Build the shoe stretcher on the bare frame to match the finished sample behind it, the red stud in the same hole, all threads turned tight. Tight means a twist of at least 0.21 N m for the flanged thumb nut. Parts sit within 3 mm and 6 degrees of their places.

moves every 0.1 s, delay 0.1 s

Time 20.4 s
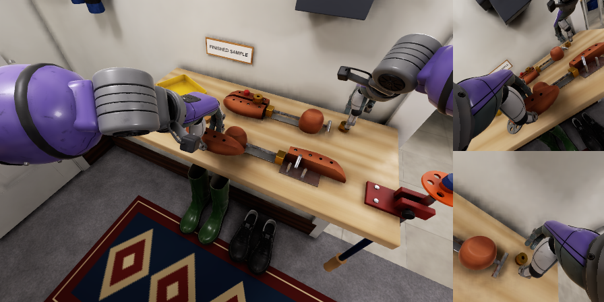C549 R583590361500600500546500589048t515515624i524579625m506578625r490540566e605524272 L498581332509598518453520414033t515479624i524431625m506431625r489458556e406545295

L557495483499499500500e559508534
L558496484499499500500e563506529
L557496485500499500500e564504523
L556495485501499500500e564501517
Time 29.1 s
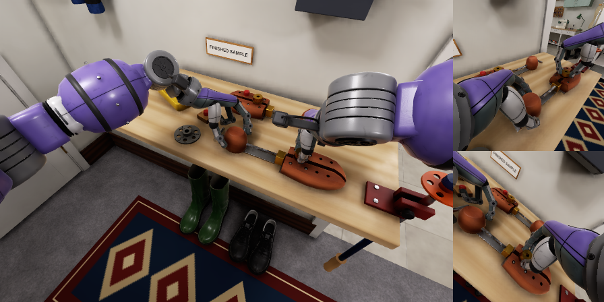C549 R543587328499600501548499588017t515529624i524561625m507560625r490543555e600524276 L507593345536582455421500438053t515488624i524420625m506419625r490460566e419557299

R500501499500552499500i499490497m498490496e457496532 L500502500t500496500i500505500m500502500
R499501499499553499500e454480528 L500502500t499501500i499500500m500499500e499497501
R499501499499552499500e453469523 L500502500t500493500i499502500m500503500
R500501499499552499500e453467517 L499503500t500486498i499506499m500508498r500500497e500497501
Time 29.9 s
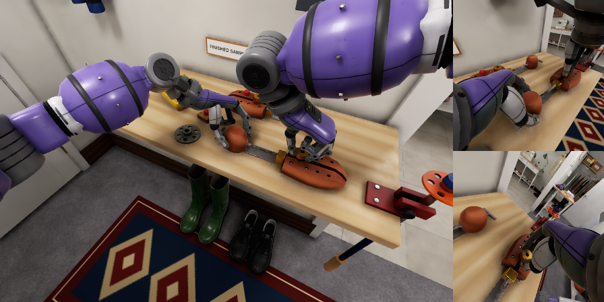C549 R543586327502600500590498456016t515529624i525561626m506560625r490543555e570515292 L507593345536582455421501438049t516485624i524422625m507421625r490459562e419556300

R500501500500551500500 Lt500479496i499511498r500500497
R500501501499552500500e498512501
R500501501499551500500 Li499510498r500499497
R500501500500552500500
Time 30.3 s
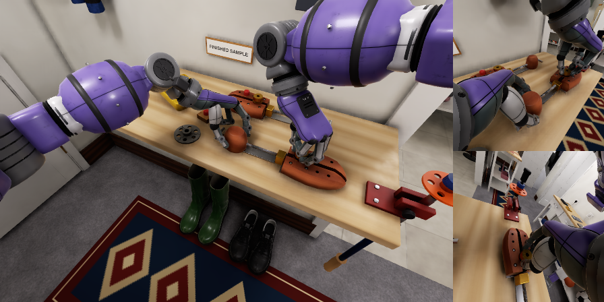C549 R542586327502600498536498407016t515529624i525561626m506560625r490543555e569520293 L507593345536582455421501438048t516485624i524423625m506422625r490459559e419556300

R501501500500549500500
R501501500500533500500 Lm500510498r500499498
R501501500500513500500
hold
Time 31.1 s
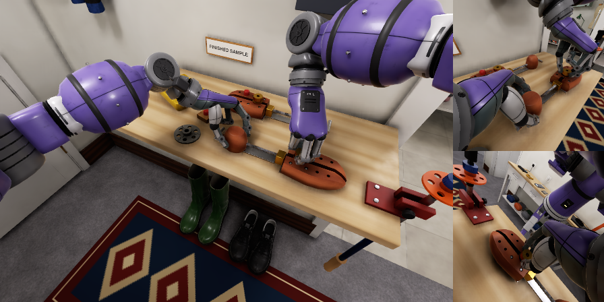C549 R542586327501600498503498400018t515528624i525562626m506560625r490543555e572523292 L507593345536582455421501438048t516485624i525423625m507421625r490458556e419556300

R500501499501454500500t499499500i500502500m501502500
R500500500500447501500t500499500i500502500m500503500
R501500500500447500500t500498500i500503500m500503500e496483499
R500500500500447500500t500496500i500506500m500507500r500499503
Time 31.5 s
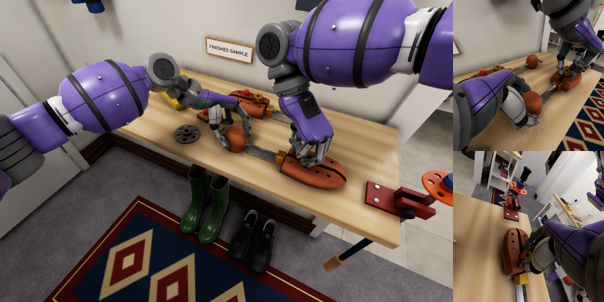C549 R543587327501600500568499427023t515525625i525564626m506563625r490543555e569518293 L507593345536582455421501438048t516486624i525423625m507422625r490458556e419556299

R500499499500447500500i499505500r500497506
R501499500500448501500t500499500m500504500r500498508
R501500500500448501500t500501500
R501500500499448500500r500500504
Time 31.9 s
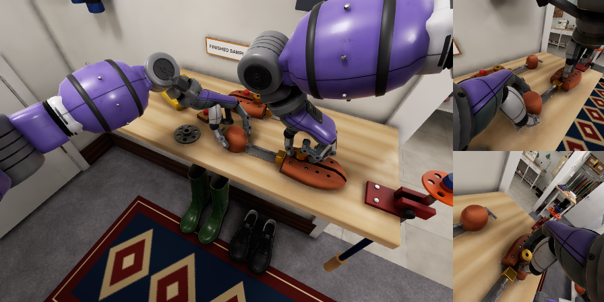C549 R543586327500600500600500496031t515523625i524569626m506569625r490540563e575511290 L507593345536582455421501438048t516485624i525423625m507421625r490458556e419556300

R500500500499448500500r500500503e523484486
R500500501500447501500t500501500
R500500500500447501500
R501500500500447500500
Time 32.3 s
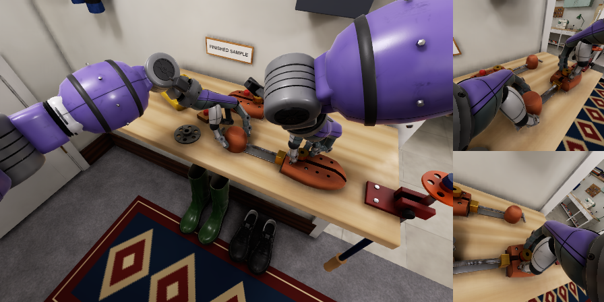C549 R543586327500600500574500567030t515524625i524569626m506569625r490540566e586506283 L507593345536582455421501438048t516485624i525423625m507421625r490458556e419556300

R501500501500449501500e537495472
R500500501499448501500
R500500501499447501500e541513467
R501501501500449501500
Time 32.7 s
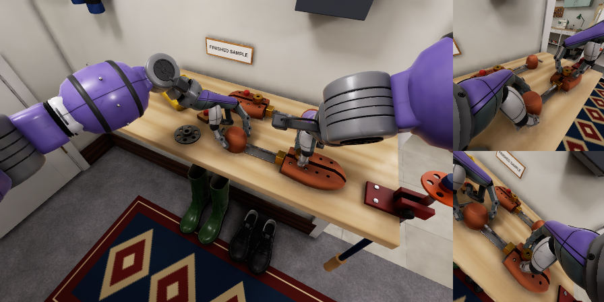C549 R542587327501600499507501600029t515525625i524569626m506569625r490540566e602507271 L507594346536582455421501438048t516485624i525423625m507421625r490458556e419557300

R502501501500451501500
R501500502500456501500e515501482
R501499502500464502500
R501500502500477502500
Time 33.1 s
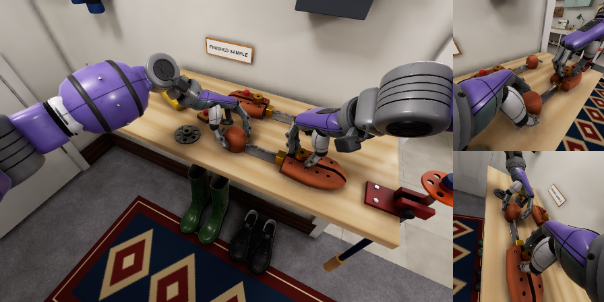C549 R543587326501600499445501583030t515525625i524569626m506569625r490540566e609508263 L507593345536582455421501438048t516485624i525423625m507421625r490458556e419556300

R501499503
R501500502500498500500
R501500501500500500500
Rt500502500i499497500m500499500
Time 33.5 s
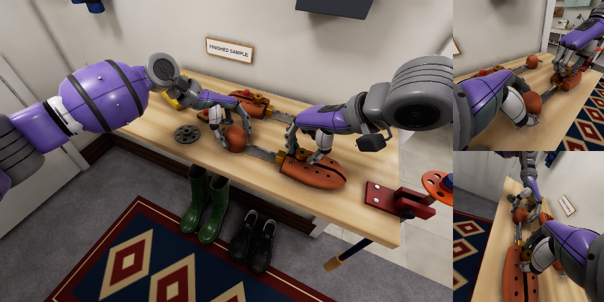C549 R543586327500600500438500578030t515525625i524569626m506569625r490540566e609508263 L507593345536582455421501438048t516485624i525423625m507421625r490458556e419556300

R500501501t500506500i499493500m500495500
R500500502500501500500m500495500e502506500
R499500502500506500500t500505500i500493500m500495500e503509500
R500501501499513500500t500500499i500499500m500495500 Lt499479497r499499500
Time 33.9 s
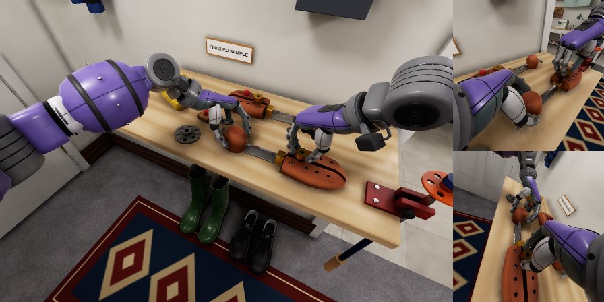C549 R543586327500600500441500581021t515528625i524563626m506564626r490540566e610510263 L507593345536582455421501438048t516485624i525423625m507421625r490458556e419556300

R500501500499524500500t500500499m500495500e501514503
R500501500500536499500t501507498i499494498m500498498
R501501500501546499500t501514497i499491497m500494497r500500497
R500500501501551500500t502520494i498488496m499491495
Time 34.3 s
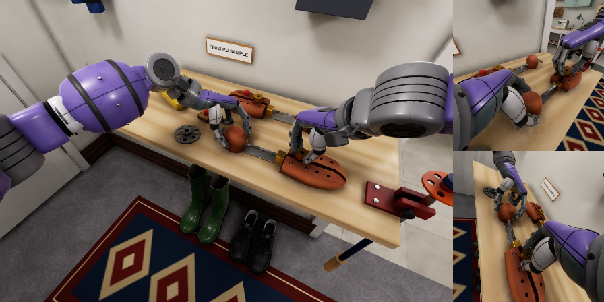C549 R543586327500600499485501599018t515530624i524562626m506564625r490540565e608514266 L507593345536582455421500438048t516485625i525423625m507421625r489457556e419556300

R500500501500553500500i498488496m499490496r500500497
R500500501500554499500r500500497
R499500501500553499500m500492497e460499534
R499500501500553499500t503519494r500500497e457496531
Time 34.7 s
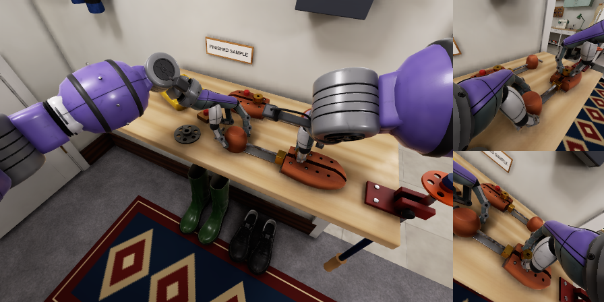C549 R543587327499600500558501582016t514530624i524561626m506562625r490540561e595516280 L507593345536582455421500438048t516486625i525423625m507421625r489457556e419556300

R499500501500553499500r500500497
R499500501499552499500e460495522 Le499501499
R499500500499552499500r500501497e459486517
R500500501500553499500e463491514
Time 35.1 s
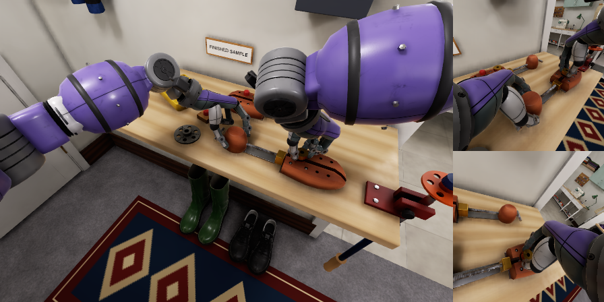C549 R542587328500600500598500519016t514531624i524561626m506563625r490541558e578513289 L507593345536582455422500438048t516486625i525423625m507421625r489457556e419556300

R500500501500553500500
R500500501500552500500r500501499
R500500501500553500500
R499500501500552500500e490512505
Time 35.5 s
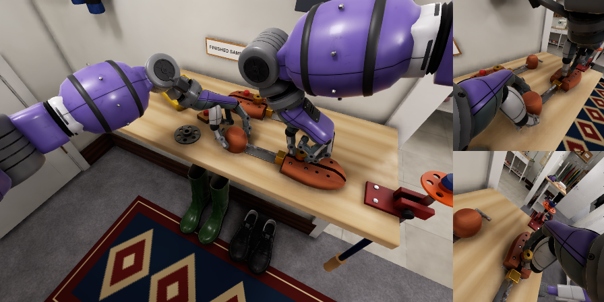C549 R543587328500600500583500445016t514531624i524561626m506563625r490542556e570518293 L507594346536582455422500438048t516486625i525423625m507421625r489457556e419556300

R500500501500552500500
R500500501500552500500
R500500501500552500500
R500500501500551500500
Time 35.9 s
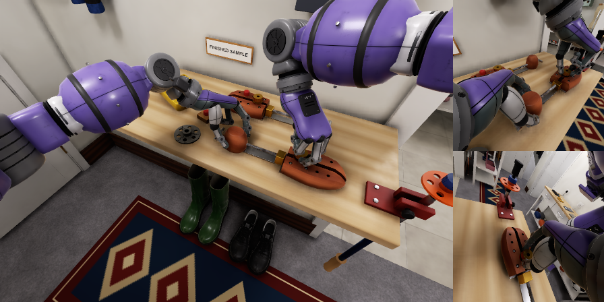C549 R543587328500600500522499402016t514531624i525562626m506563625r490542556e571523293 L507593345536582455422500438048t516486625i525423625m507422625r489457556e419556300

R500500501500537500500t505518494i497487496r500501500
R500500501500516500500
Rm500493497
Rt503513496i498489496m500495498
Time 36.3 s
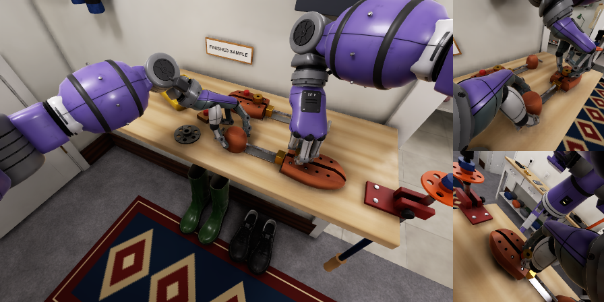C549 R543587328500600499488499401016t516531624i524562626m506563625r490543556e575524292 L507594346536582455422500438048t516486625i525423625m507421625r489457556e419556300

hold
R500500501500493500500t501506499i499495499m500498500
R500500500500483500500t499500500i500501500m500500499
R500500500500469500500t500499500m500501500
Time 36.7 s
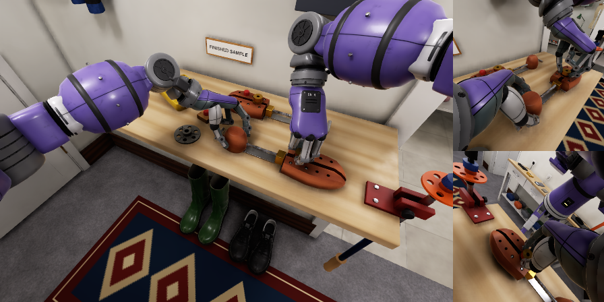C549 R542587328500600500499500400018t516530624i525563626m506563626r490543556e573524292 L507594346536582455422500438048t516486625i525423625m507421625r489457556e419556300

R500500500500457500500t500499500i500501500m500502500
R500500500500449500500t500498500i500502500m500502500e489487502
R500501500500447500500t499497500i499504500m500504500
R500500500500448500500t499495500i499506500r500498504
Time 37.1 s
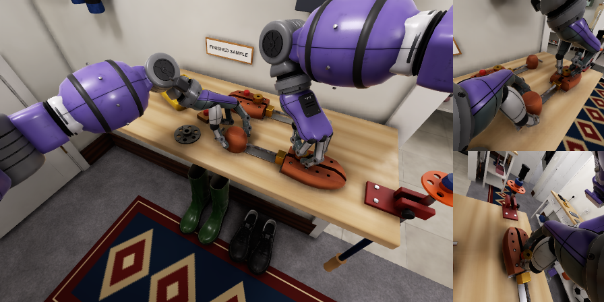C549 R543587328500600500564500423024t516527624i524566626m506566625r490543556e569520293 L507593345536582455422500438048t516486625i525423625m507421625r489457556e419556300

R500500500500448500500t499497500i499504499r500499505
R499500500500448500500m501501500r500499505e508480494
R499500500500447500500r500499505e508470491
R500500500500449500500r500499505 L500503499500500501500
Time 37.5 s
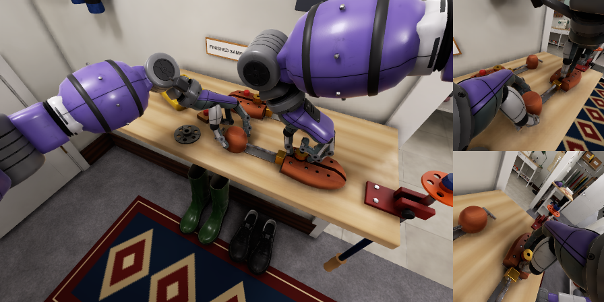C549 R542587328500600500599500489030t515524624i523570625m506569625r490541562e572511291 L507593346536582455422500438048t516486625i525423625m507421625r489457556e419556300

R501500499499447500500i500499500r500499504
R501500499499448500500
R500500500500447501500
R500500500500448501500
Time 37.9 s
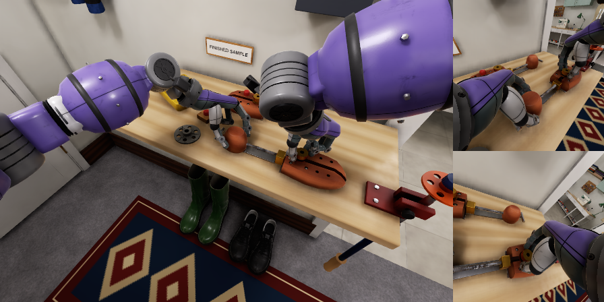C549 R542587328500600499578500562030t515524624i523569625m507569625r490540566e584505284 L507593345535582455422500438048t516485625i525423625m507421625r489457556e419556300

R501500500500449501500
R501500500500448501500
R500500500500448501500e542512468
R501500500500448501500e540518467
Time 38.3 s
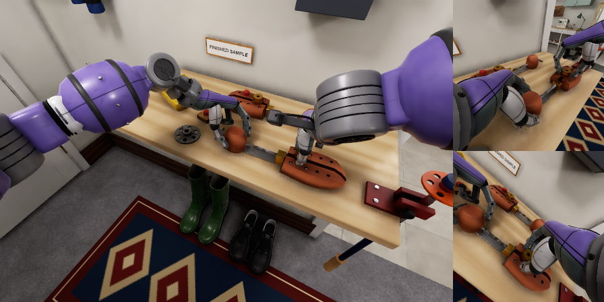C549 R542587327501600499512501599030t515524624i523569625m507569625r490540566e601506272 L507594345535582455422500438048t516485625i525423625m507421625r489457556e419556300

R502501501500451501500
R502501501500456501500
R501499502500463501500
R501499502500471501500
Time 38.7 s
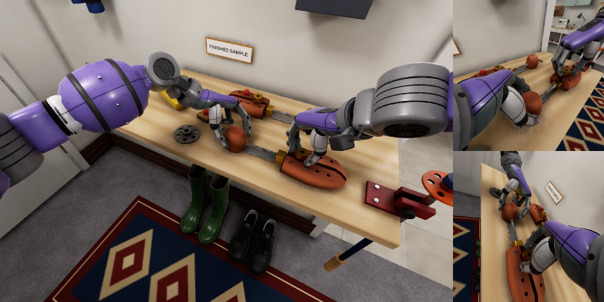C549 R543587327501600499450501586030t515524624i523569625m507569625r490540566e608507264 L507593345535582455422500438048t516485625i525423625m507421625r489457556e419556300

R501500503500482501500
R501500502500493501500 Lt498479496
hold
hold
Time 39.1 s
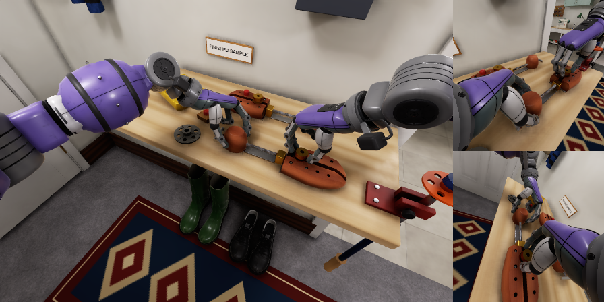C549 R543586327500600500436500577030t515524624i523569625m507569625r490540566e608507264 L507593345535582455422500438048t516485625i524423625m507421625r489457556e419556300

Rt500503500i500499500m500497500
R501501500500502500500t500505500i500496500m500495500
R501501500500507499500t500505500m500495500e503506499
R500501500500515499500t500505500i500496500m500495500e505512499
R500501500499527500500t500504500i500495500m500497500e504517502
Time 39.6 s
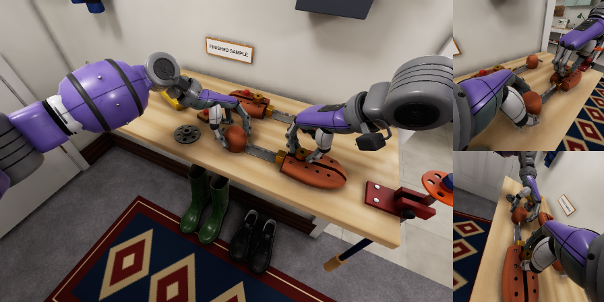C549 R543587327501600500442501581021t515529624i524566625m507565626r490540566e609509263 L507593345535582455422500438048t516485625i524423625m507421625r489457556e419556300

R500501500500538500500t500502499i500499500m500498499
R500500500501546500500t502509497i499496498m499495497r500500498
R499500500501550500500t503516495i499493497m499492496r500500497e478502526
R499500501500552499500t503518494i499492497m499491496
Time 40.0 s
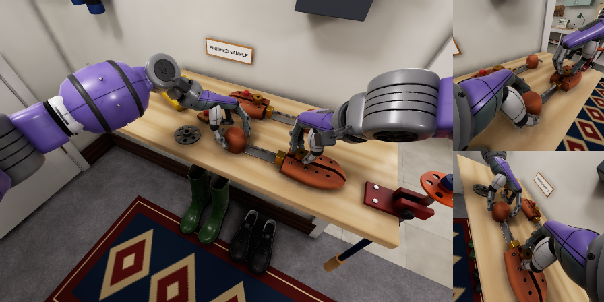C549 R543587327500600499495501600018t514530624i524564625m506563625r490540565e606514269 L507594346535582455422500438048t516485624i524423625m507421625r489457556e419556300

R499500501500554499500i499492498r500500497
R499499502500554499500r500500497e459499534
R499499501500554499500m500492497e456496531
R499499501500554499500r500500497
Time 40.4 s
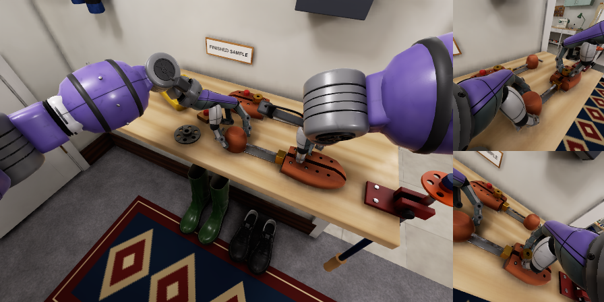C549 R543587327499600500566501575017t514531624i524564625m506562625r490540561e590513283 L507593345535582455422500438048t516485624i524423625m507421625r489457556e419556300

R499500501499553499500e460501522
R499500501499553499500e460495518
R499499501499553499500r500501498e461490514
R500499501500553499500
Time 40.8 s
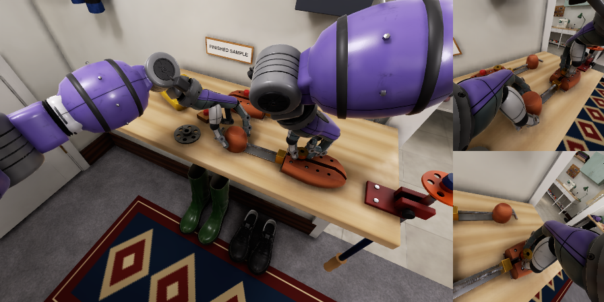C549 R543587328500600500600500507017t514531624i524564625m506562625r490540559e574512290 L507593345536582456422500438048t516485624i524423625m507421625r489457556e419556300

R500499501500553499500e481510508
R500499501500553500500t504517495i498492497r500501499
R501500500500553500500
R501500500500553500500
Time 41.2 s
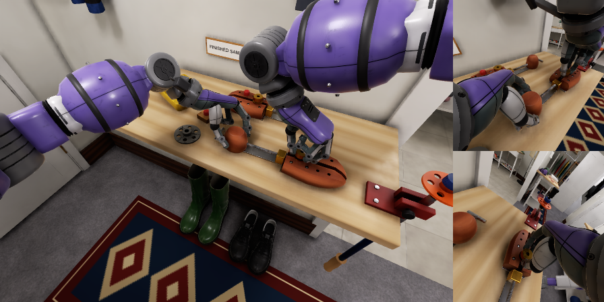C549 R543587328501600501576500435017t515531624i523564625m506562625r490542557e569518293 L507593345536582456422500438048t516485624i524423625m507421625r489457556e419556300

R501499500500554501500i499492498m500493498r500501499
R501499500500553501500e512509498
R501499500499549501500
R501499501499532500500
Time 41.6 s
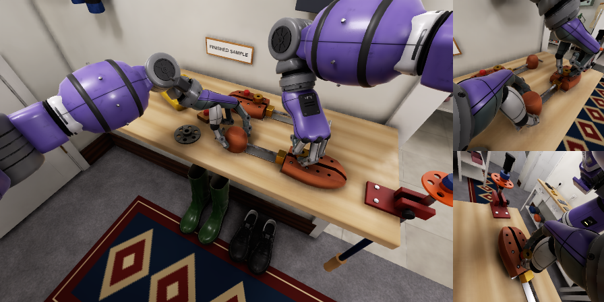C549 R543587328501600500509500400017t515531624i523564625m506562625r490543556e573522292 L507593345536582455422500438048t516485624i524423625m507421625r489457556e419556300

hold
hold
hold
R501500500500491501500t502509498i499496499m500496499
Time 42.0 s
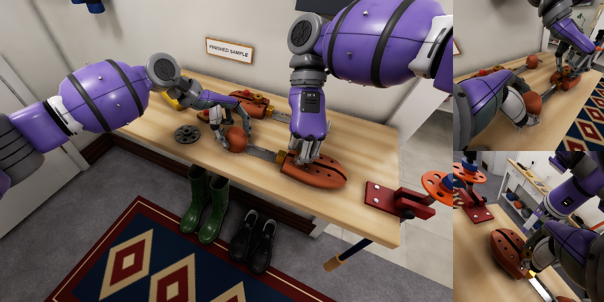C549 R543587328501600499491499400017t515531624i523564625m506562626r490543556e574523292 L507593345536582455422500438048t516485624i524423625m507421625r489457556e419556300

R501500499500479501500t499500500i500499500m500499500
R501500499500464501500t500499500i500501500m500501500
R501500500500454500500t500499500i500502500m500502500e487487502
R500500500500447500500t500499500i500503500m500503500
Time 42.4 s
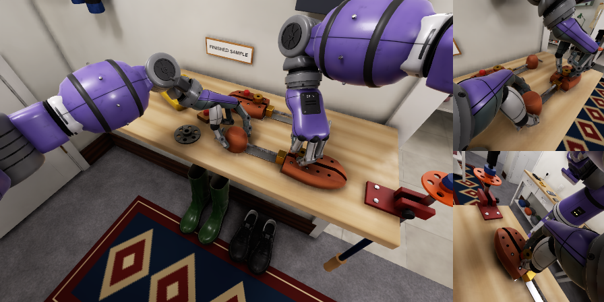C549 R543587328500600500527500404021t515528625i523565625m506563626r490543556e570521293 L507593345536582455422500438048t516485624i524423625m507421625r489457556e419556300

R499499500500447500500t499498500i500503500m500503500
R499500499500448500500t499497500m500504500
R500500499500447500500t499497499m500503500
R501500499500447500500t500499500m500503500r500498504
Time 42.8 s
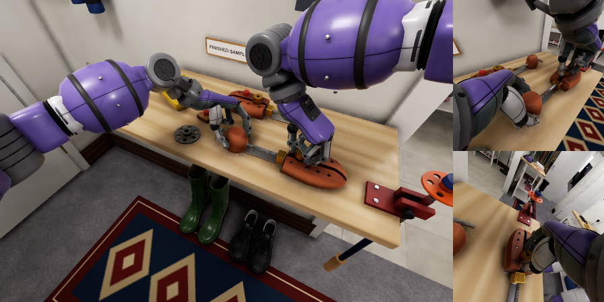C549 R543587327500600500587500451027t515526625i523568625m506567626r490543556e571514292 L507593345536582455422500438048t516485624i524423625m507421625r489457556e419556300

R501500500500448500500i500501500r500499505e517482490
R500500500499448500500r500499506
R500500500499448500500r500499506
R500500500500449501500
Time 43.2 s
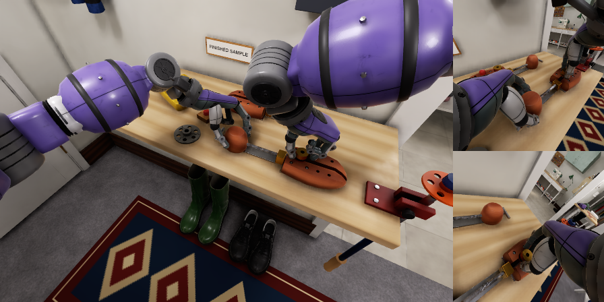C549 R543587327501600499597500526029t515525625i523569625m506569626r490541562e579508287 L507593345536582455422500438048t516485624i524423625m507421625r489457556e419556300

R501500500500448501500r500499503e534488478
R501500500500447500500
R500500501500447500500r500500501
R500500501500448501500e542510469
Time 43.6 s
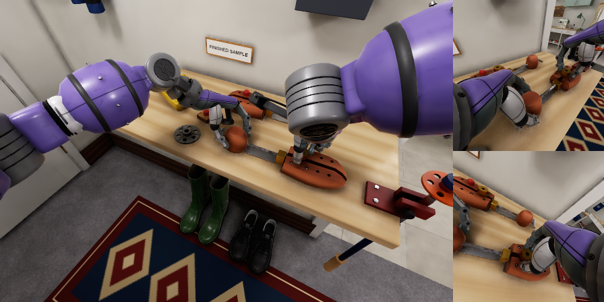C549 R543587327501600500551500586029t515525625i523569625m506569626r490540565e594505277 L507593345536582455422500438048t516485624i524423625m507421625r489457556e419556300

R501500501500449501500
R502500501499449501500e535516469
R501500502499453501500
R501500502500457501500e518512482 L499504500
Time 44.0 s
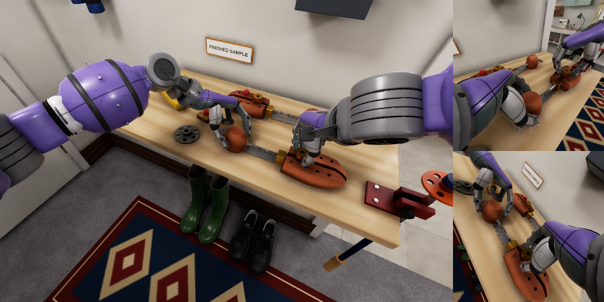C549 R543587327501600499479501598029t515525625i523569625m506569626r490540566e608509266 L507593345536582455422500438048t516485624i524423625m507421625r489457556e419556300

R501500502500463502500
R501500502500475502500
R501499503500488501500
R500500502t500499500
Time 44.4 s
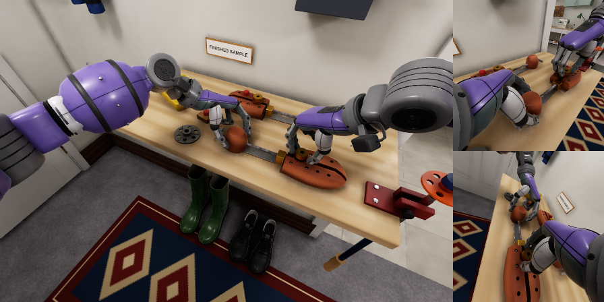C549 R543587327500600500437500578029t515525625i523569625m506569626r490540566e610511263 L507594345536582455422500438048t516485624i525423625m507421625r489457556e419556300

R500501501500500500500
hold
hold
R500500501
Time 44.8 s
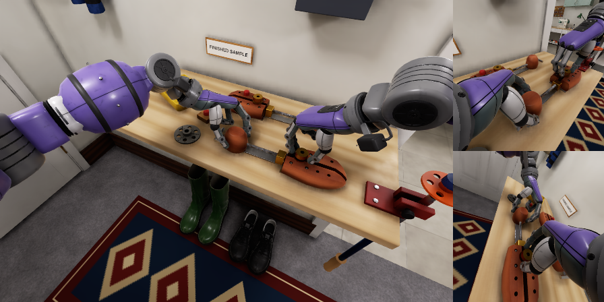C549 R543587328500600500437500577030t515524625i523569625m506569626r490540566e610511263 L507594345536582455422500438048t516485624i525423625m507421625r489457556e419556300

hold
hold
R500500501
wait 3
Rt500506500i501496500m500494499
R499500500500502500500
R499500500500508500500t500506500i500495500m500494500
R499500500500515500500t501500500i500495500m500495500
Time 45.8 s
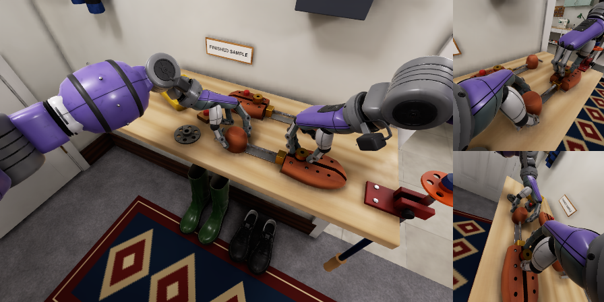C549 R543587328500600500439500579022t514528625i524565625m506564625r490540566e610511263 L507594345536582455422500438048t516485624i525423625m507421625r489457556e419556300

R499500499500526500500i500495500m501500500e500512503
R500501500500538500500t501506499i500499500m500498499
R500501500500547500500t501513497i499497499m500494498r500500498
R500500501500551500500t501519494i498493497m499490496r500500497
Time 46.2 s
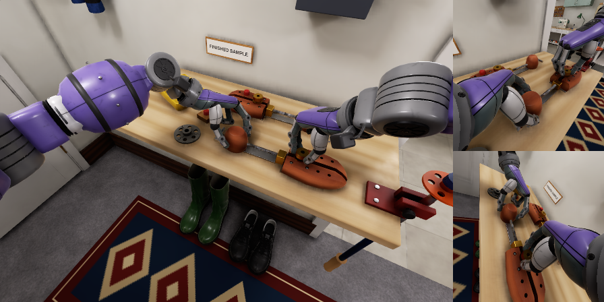C549 R543586327500600499478501597019t515529625i524563626m507565626r490540566e608514267 L507593345536582455422500438048t516485624i525423625m507421625r489457556e419556300

R499500501500553500500t502519494i498491497m499489496
R500500501500553499500r500500497e463499535
R500500501500554499500r500500497
R499500501500553499500e458498530
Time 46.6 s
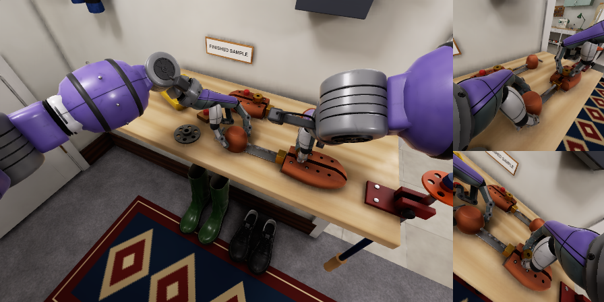C549 R543587328499600500551500586017t515531624i524562625m506563626r490541562e595516280 L507593345535582455422500438048t516485624i525423625m507421625r489457556e419556300

R499500501500554499500m500491496r500500497
R499500500499553499500e460495521 Le500500500
R500500500499553500500e460486516
R500500501499553500500r500501498e465491513
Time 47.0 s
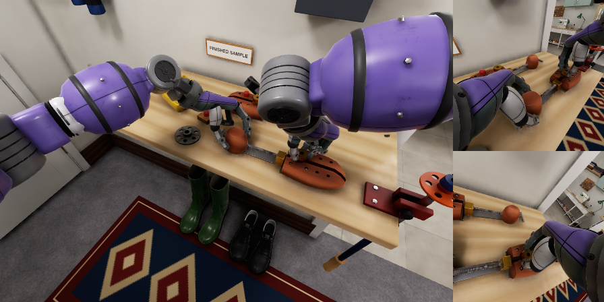C549 R543588328500600500597500526017t514531624i524562625m506563626r490541559e578514289 L507594346536582455422500438048t516485624i525423625m507421625r489457556e419556300

R500500501500554500500
R500500501500553500500
R500500501500553500500r500501499e488514506
R500500501500551500500
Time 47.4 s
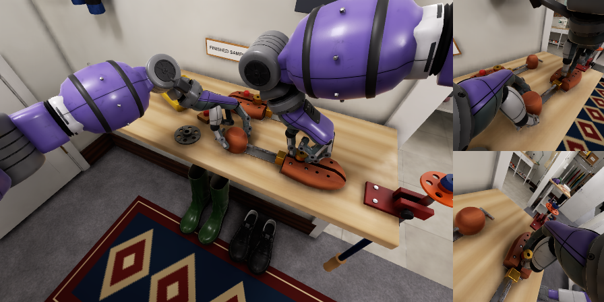C549 R543588328500600500586500449017t514531624i524562625m506564626r490542557e570518293 L507594346536582455422500438048t516485624i525423625m507421625r489457556e419556300

R500500501500551500500
R500500501500551500500
R500500501500553500500
R500500501500549500500
